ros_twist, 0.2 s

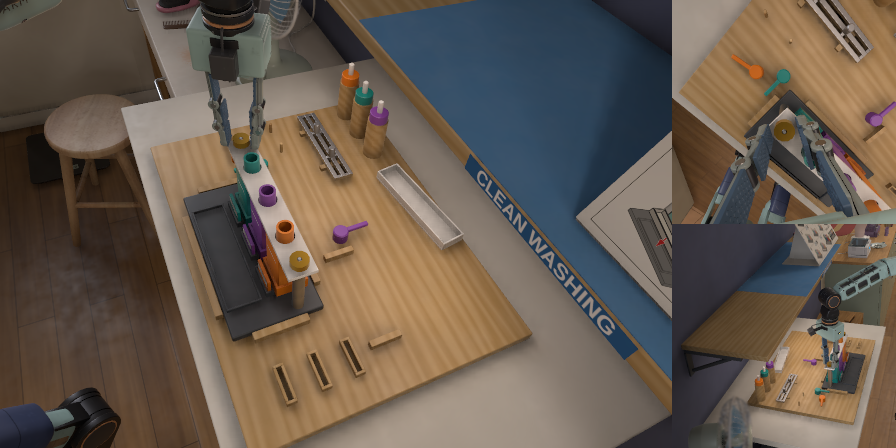R 576 97 157, 0 0 -100, 65 -76 0, 34. Base. Camera 250 -398 671, 48 41 -78, 72 -69 8

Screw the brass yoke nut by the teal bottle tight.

twist: {linear: {x: 0.000, y: 0.000, z: 0.000}, angular: {x: 0.01, y: 0.04, z: 2.09}}
gripper: {position: 0.034}
cmd_vel: {linear: {x: 0.000, y: 0.000}, angular: {z: 0.00}}
